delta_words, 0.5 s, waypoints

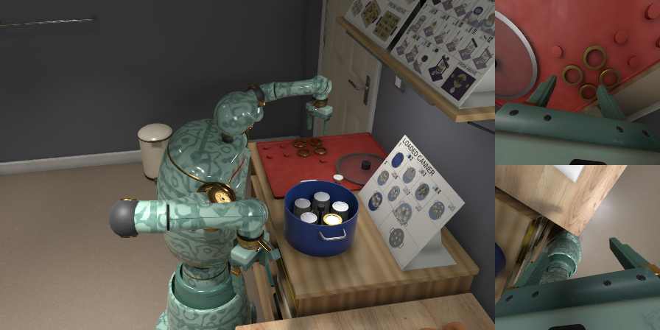R -3 905 853, 0 100 0, -57 0 -82, 110. L 298 968 1777, -1 100 -1, -72 0 69, 73. Base. Camera 1100, -1 54 84, 100 1 0

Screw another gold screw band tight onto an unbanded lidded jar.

R right 0 L right 3 down 57 away 94 ccw 25 B500500500
